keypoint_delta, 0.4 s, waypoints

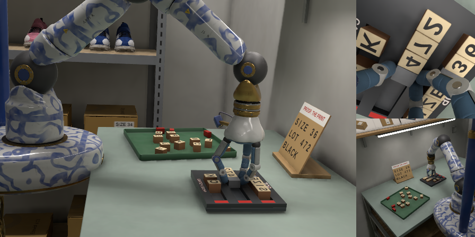R 161 336 955, -1 100 0, 99 1 11, 19, tips 0 -36 147, 7 4 146, -7 4 146. Base. Camera 372, 1 21 98, 100 -5 0

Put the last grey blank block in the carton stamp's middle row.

R500500500487500498513500501t500476498i498499502m500499501 B500500500
